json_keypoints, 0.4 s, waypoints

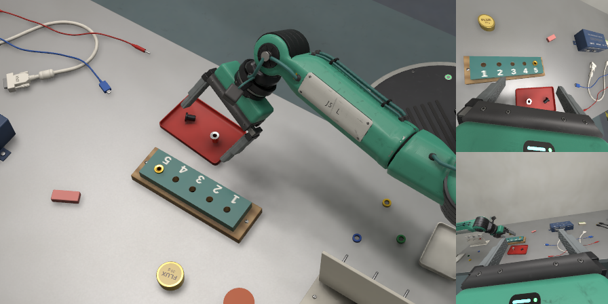R 536 -210 315, 75 66 -7, 66 -75 2, 110. L 684 207 116, 65 0 -76, 34 -89 30, 110. Camera 787 959 1223, -9 -53 -84, -96 26 -6
{"right": {"points": [446.2, -289.0, 323.5, 492.6, -161.1, 313.5, 579.0, -258.2, 316.1]}, "left": {"points": [606.2, 207.4, 207.3, 706.5, 149.1, 135.3, 661.9, 265.0, 96.9]}}

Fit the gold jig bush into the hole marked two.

{"right": {"points": [446.3, -289.3, 323.2, 492.6, -161.3, 313.4, 579.0, -258.3, 316.1]}, "left": {"points": [633.4, 172.2, 183.4, 739.5, 131.5, 107.8, 692.8, 251.5, 89.5]}}
